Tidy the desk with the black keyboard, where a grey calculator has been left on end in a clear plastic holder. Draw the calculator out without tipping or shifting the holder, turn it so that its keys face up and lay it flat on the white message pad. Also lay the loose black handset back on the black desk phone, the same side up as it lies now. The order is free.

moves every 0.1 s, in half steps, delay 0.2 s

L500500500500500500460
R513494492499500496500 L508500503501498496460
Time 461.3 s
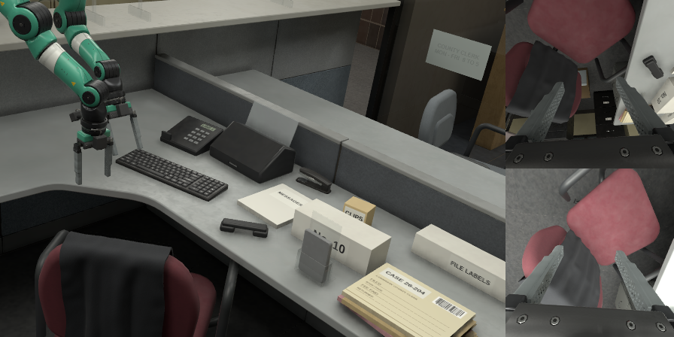C526 R412715642500600500571500571080e370610651 L428714690534588466571500571080e368632749

R533484481498500490500 L519502509502494490460
R562470465495500481500e500498490 L540502514501490480460
R585454450494500475500e494502485 L560500515497488469471
R596442440490498470500e490506484 L573498509488488462500
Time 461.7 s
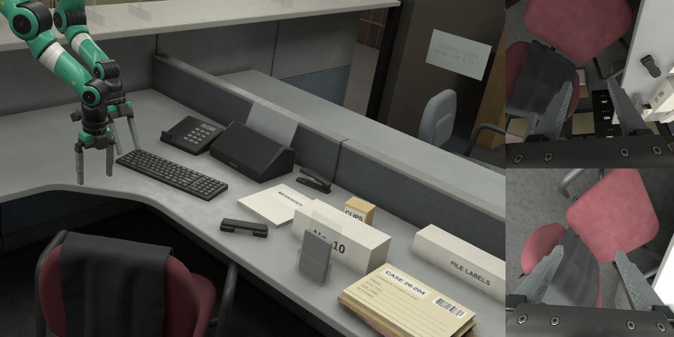C526 R416713640504600499571498570080e370610650 L430714691538586467569497572040e368632749

R601432433489498466500e491504482 L576496504480490458500
R598426428487498466500e491504482 L576494504474492458500
R594422427487500466500 L573490509472490459500
R588416427487500466500 L575486524472488459500
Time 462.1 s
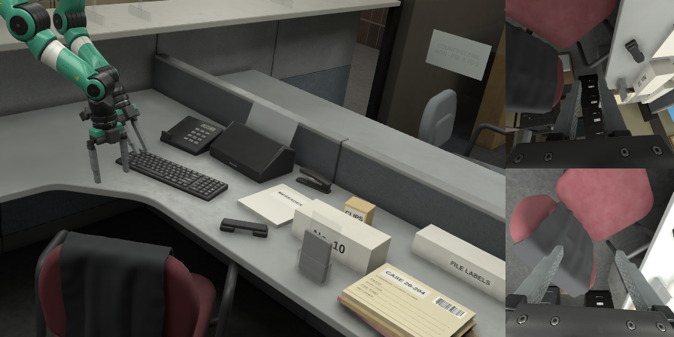C526 R431703630520598494569490571080e369610647 L441714692557574464563489577025e368633747

R585412424487500468500 L579480538474484458500
R579406423485500467500 L584472557478478456500
R573404422483500467500 L592464573482476457500
R566398423483500469500 L600456584486474457500
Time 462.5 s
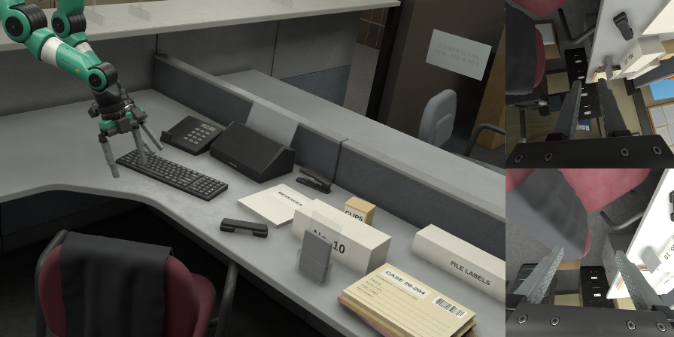C526 R444690618537592488567483572080e368610644 L453712696574554459555488583025e370634740

R561396422483500469500 L608448587488476460500
R554392423481502469500 L613438582487482464500
R548390422481502469500 L618428573486492470500
R540386425478502470500 L618422561485502477500
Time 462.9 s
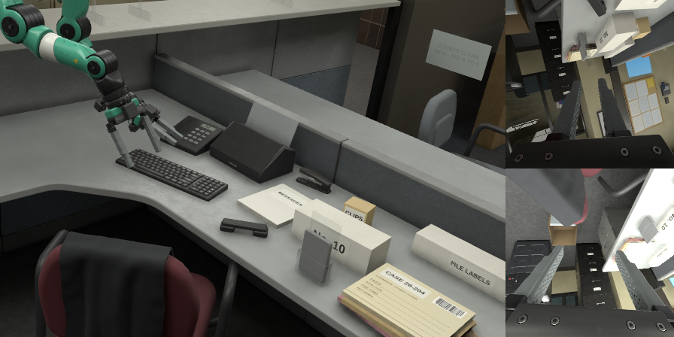C526 R455672605554582478563478574080e367610641 L471703709589531466540484590025e378636733

R534384424478502470500 L616418548486514486500
R528380425478502472500 L611416541489522494500
R523380427478502472500 L605412540491526503500
R517376430478504472500 L599410543498526512500
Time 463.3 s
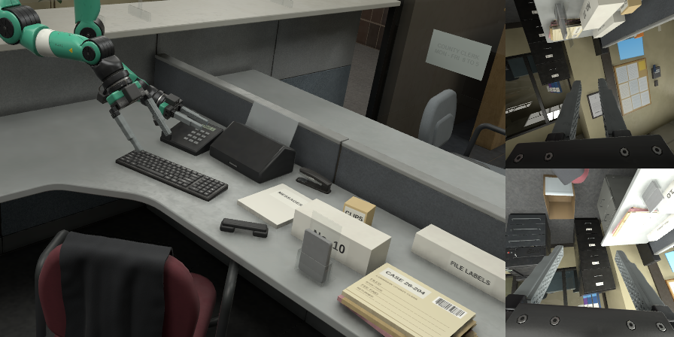C526 R460656594564571470561477576080e365611639 L487692716589521459544487589025e390636734

R511374431476504472500 L590408548503526521500
R502372434476504474500 L583406555508520528500
R498372435476504474500 L573404562513514532500
R491372438476504474500 L565400565517508537500
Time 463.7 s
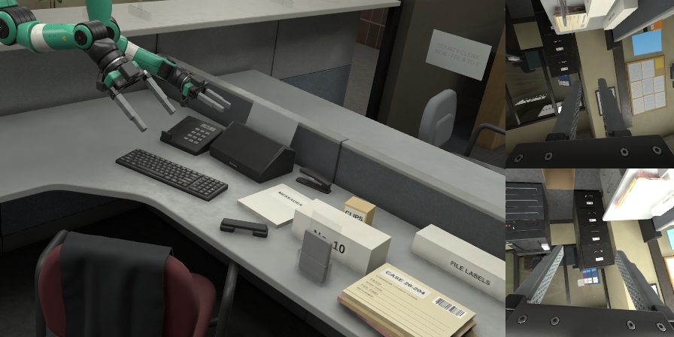C526 R462637584572557461559478578080e364611636 L502677723580527447557491582025e401634739

R485370441474504474500 L558396568518502539500
R480370444473506476500 L550392570520496542500
R474370447473506476500 L544388569522490544500
R469370451473508478500 L538384567524490544500
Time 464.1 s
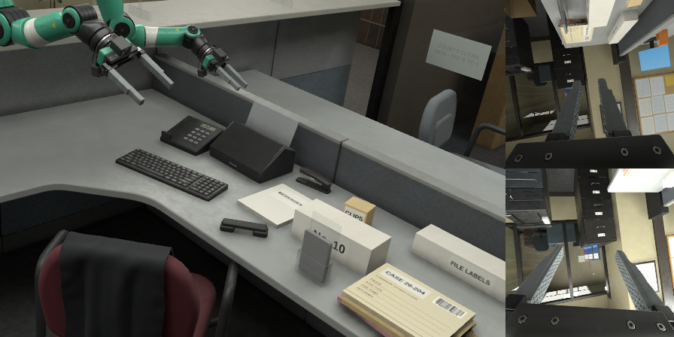C526 R460617574578541453558481579080e362611633 L512661732571547447561495579025e411630744

R463370454473508478500 L533382562523492546500
R463382462475506480500 L528390553520496542500
R466400471478506483500 L522406540517500537500
R475432480484504487500 L514434526512502526500
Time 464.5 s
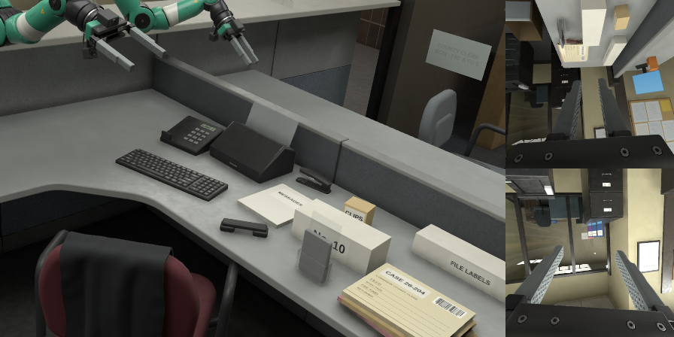C526 R455597567580525446559485580080e361611631 L517643742560568457558500581025e427620749

R485460490 L508460513
R493484495
hold
hold
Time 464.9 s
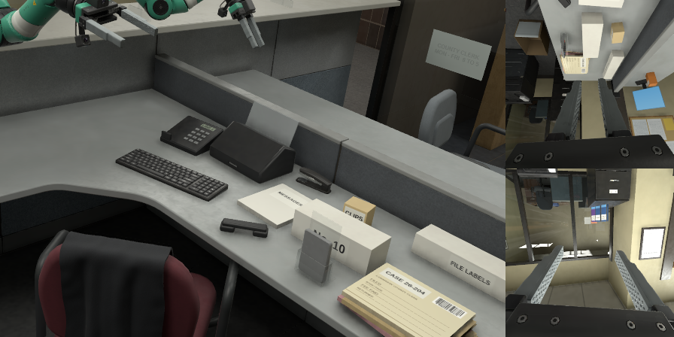C526 R452588564580517443559488580080e360611630 L519635746551576461559502581025e436612752

hold
B501500500
R500500500 B507499497
B519497493
B533495487
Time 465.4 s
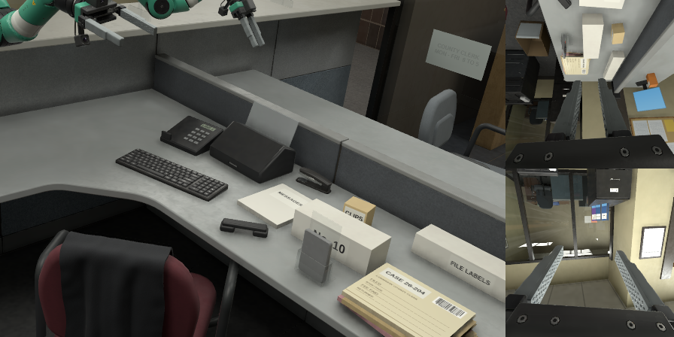C526 R452588564580516443559488579080e361611629 L520635745551576461559502581025e437612751

B545493483
L500500498 B554491479
B561489476
B566488474
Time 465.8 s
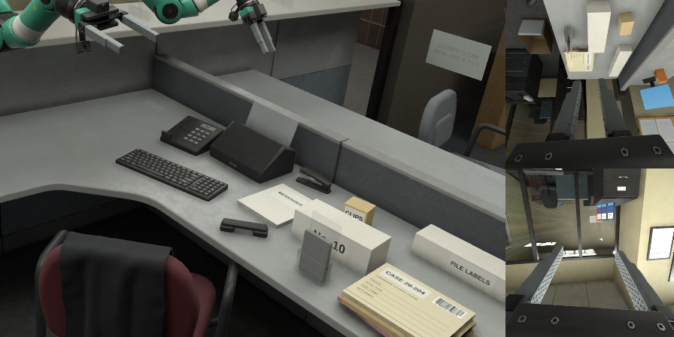C526 R456588546578516439563488577080e367611615 L532634724549576458563502578025e449612734

B567488474
B566489475
B561490476
B555491479
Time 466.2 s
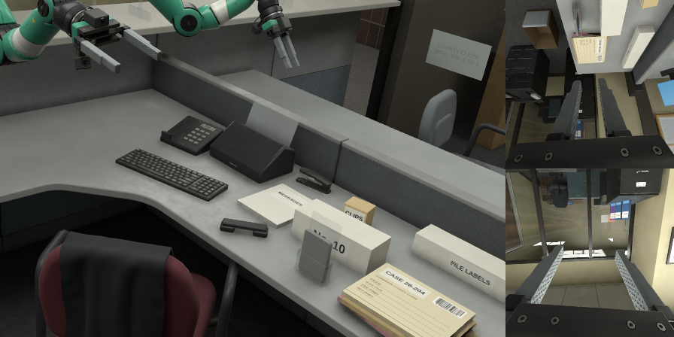C526 R460588515573516434568488572080e377611591 L548635688546576455568502573025e467612704

B545493482
B534495487
B521497492
B509498497
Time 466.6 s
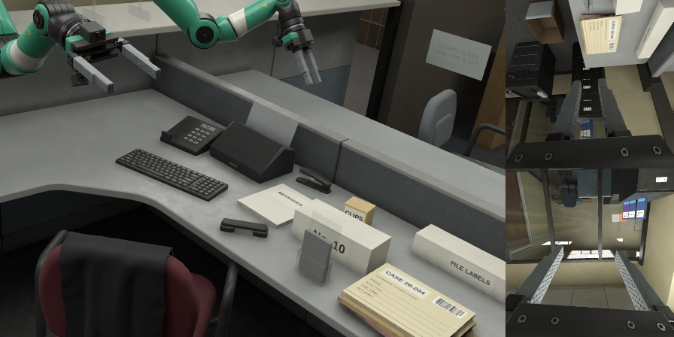C526 R462588492569516430572488568080e382611574 L560635659544576452572502569025e479612682

hold
hold
hold
hold
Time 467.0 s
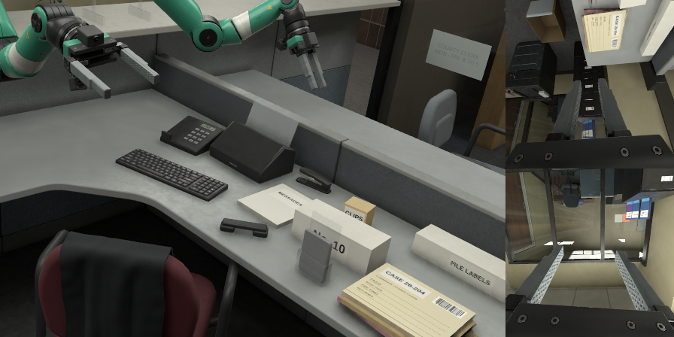C526 R462588491569516429572488568080e383611572 L560635658544576452572502569025e480612679

hold
R500502500 L500502500
R500506500e500506500 L500506500e500506500
R500514500e500514500 L500514500e500514500
R500524500e500524500 L500524500e500524500
R500532500e500532500 L500532500e500532500
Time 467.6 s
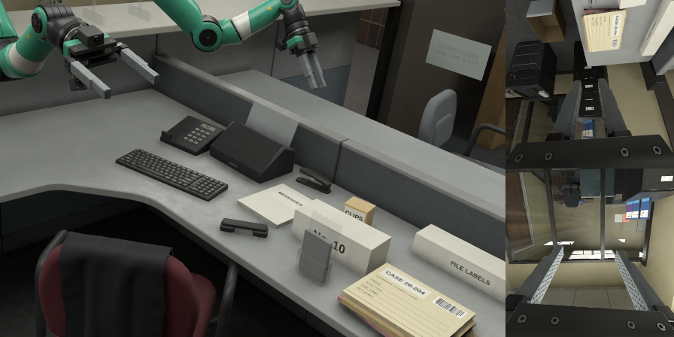C526 R462589491569516429572488568080e383611572 L560635658544576452572502569025e480613679

R500540500e500542500 L500540500e500542500
R500548500e500550500 L500548500e500550500
R500558500e500556500 L500556500e500556500
R500564500e498560502 L500564500e498560500
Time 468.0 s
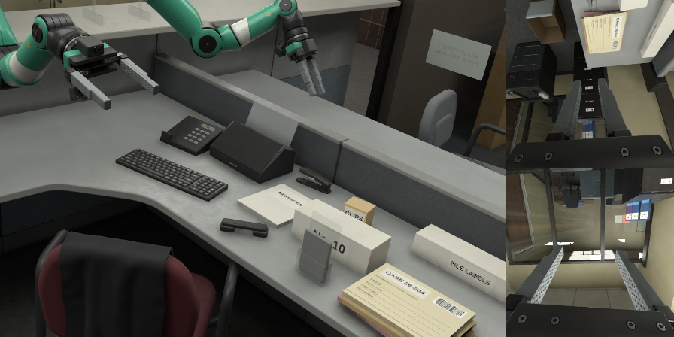C526 R462595491569516429572488568080e383617572 L560641658544576452572502569025e480618679

R500570500e497562504 L500570500e496562499
R500566500e498560502 L500566500e498560500
R500564500e498560502 L500564500e498560500
R500560500e500558500 L500560500e500558500
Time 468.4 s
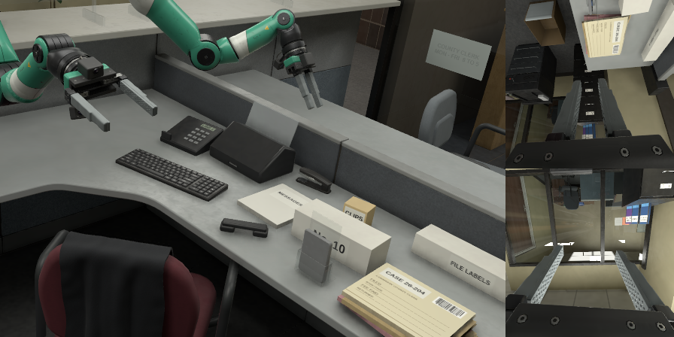C526 R462605491569516429572488568080e383627572 L560651658544576452572502569025e479628679

R500558500e500558500 L500558500e500558500
R500558500e500558500 L500558500e500558500
R500556500e500556500 L500556500e500558500
R500556500e500556500 L500558500e500558500
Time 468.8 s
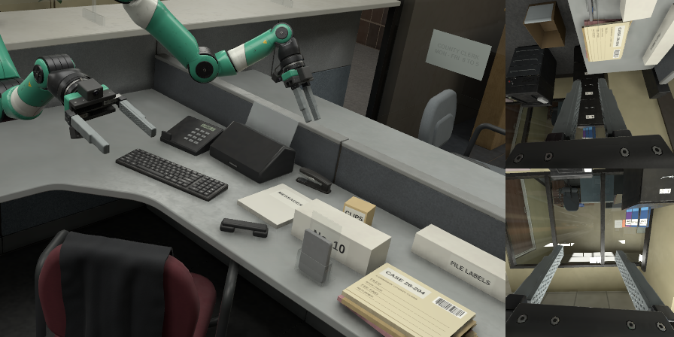C526 R462614491569516429572488568080e382636572 L560661658544576452572502569025e479637679

R500556500e500556500 L500556500e500556500
R500554500e500556500 L500554500e500556500
R500558500e500556500 L500556500e500558500
R500558500e500558500 L500556500e500558500
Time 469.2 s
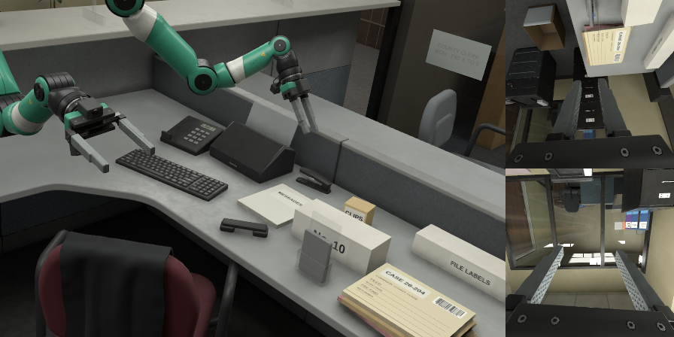C526 R462624491569516429572488568080e382644572 L560670658544576452572502569025e479646679

R500556500e500558500 L500558500e500558500
R500556500e500558500 L500556500e500558500
R500558500e500558500 L500558500e500558500
R500558500e500558500 L500558500e500558500
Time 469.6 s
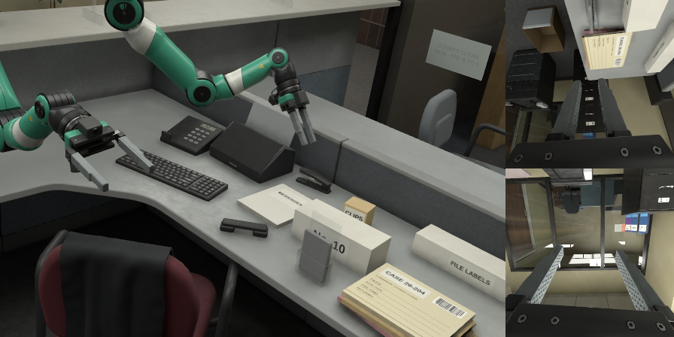C526 R462632491569516429572488568080e383653572 L560678658544576452572502569025e479654679

R500558500e500558500 L500558500e500558500
R500556500e500558500 L500558500e500558500
R500560500e500558500 L500560500e500558500
R500558500e500558500 L500558500e500558500
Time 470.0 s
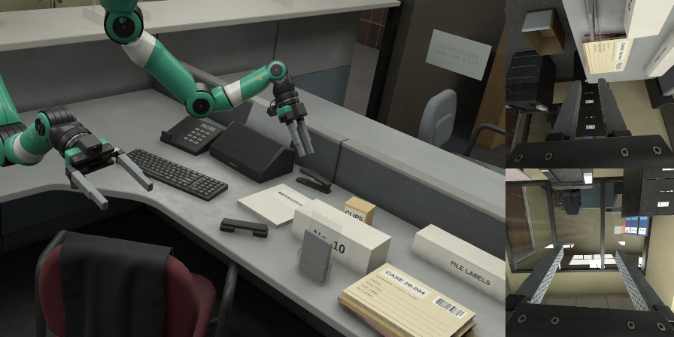C526 R462641491569516429572488568080e383662572 L560687658544576452572502569025e479663679

R500558500e500558500 L500558500e500558500
R500558500e500558500 L500558500e500558500
R500556500e500558500 L500556500e500558500
R500558500e500558500 L500558500e500558500
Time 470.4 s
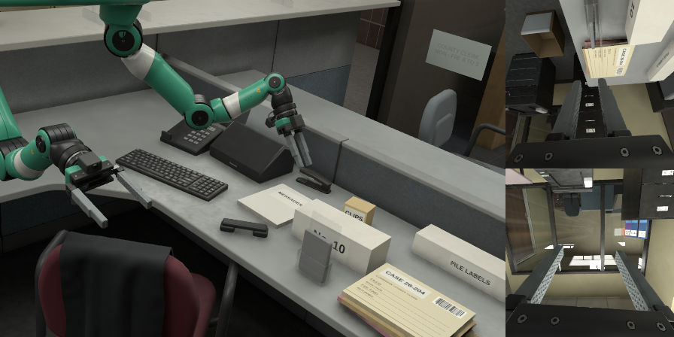C526 R462650491569516429572488568080e383671572 L560696658544576452572502569025e479672679

R500556500e500558500 L500556500e500558500
R500558500e500558500 L500558500e500558500
R500558500e500558500 L500558500e500558500
R500558500e500558500 L500558500e500558500
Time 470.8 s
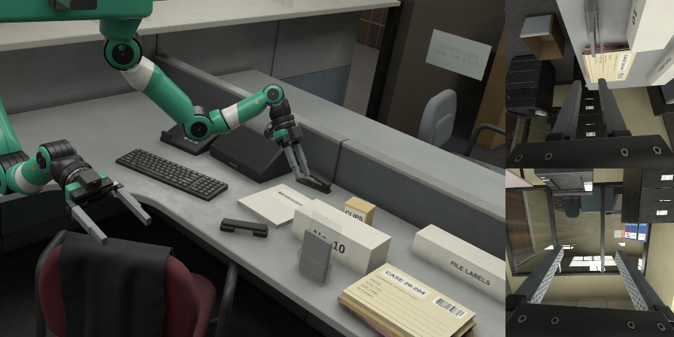C526 R462660491569516429572488568080e383680572 L560706658544576452572502569025e479681679

R500560500e500558500 L500558500e500558500
R500558500e500558500 L500556500e500558500
R500558500e500558500 L500556500e500558500
R500558500e500558500 L500558500e500558500
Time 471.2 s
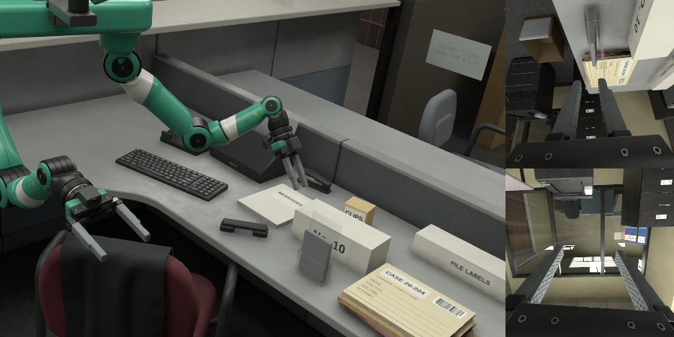C526 R462668491569516429572488568080e383689572 L560714658544576452572502569025e479690679

R500558500e500558500 L500558500e500558500
R500558500e500558500 L500560500e500558500
R500558500e500558500 L500560500e500558500
R500556500e500556498 L500556500e500558500
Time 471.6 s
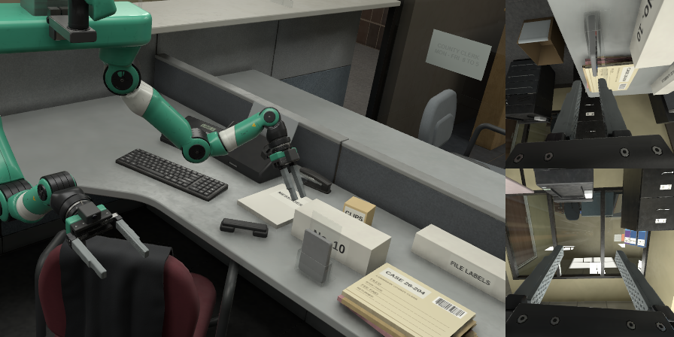C526 R462678491569516429572488568080e383698572 L560724658544576452572502569025e479699679

R500550500e502554498 L500550500e502556500
R500542500e503550496 L500542500e504552501
R500532500e503540496 L500532500e504540501
R500524500e502528498 L500522500e502528500
